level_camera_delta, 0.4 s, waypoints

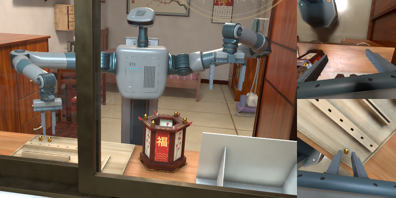R -465 598 1391, 0 100 0, -93 0 -37, 32. L 374 333 1378, 0 100 0, 100 0 5, 128. Base. Camera 655, 1 28 96, 100 -4 0

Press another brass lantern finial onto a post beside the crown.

R501526500 L500500500500500500500 B500500500
